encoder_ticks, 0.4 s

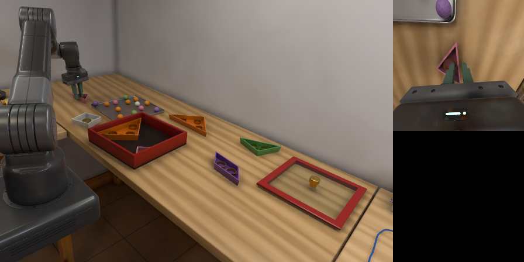R joints -63 70 37 -4 70 -33, 466 613 28, 9 1 -100, -99 -11 -9, 17. Torso joints 485. Base. Camera -121 -704 538, 67 59 -44, 69 -72 9
1334,2841,2473,2000,2844,1678,17,485,0,0,2048

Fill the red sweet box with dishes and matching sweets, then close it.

1334,2840,2476,2000,2841,1678,0,485,0,0,2048
